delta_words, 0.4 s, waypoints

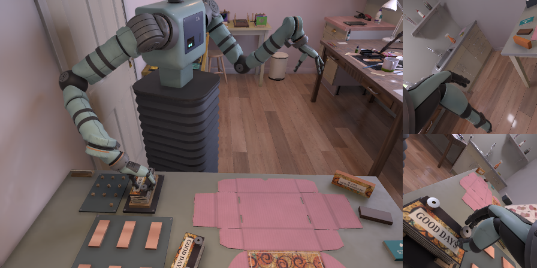R -212 617 593, 0 100 0, 99 0 -12, 32, tips 13 17 104, 20 62 105, 6 62 105. L 456 403 1061, 0 100 0, -92 0 40, 81, tips 13 10 103, 18 -89 104, 3 -90 105. Base. Camera 1519, -1 57 82, 100 3 0

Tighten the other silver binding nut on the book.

R right 1 up 1 near 1 ccw 45 close 1t500500500i500500500m500500500 L near 1 B500500500
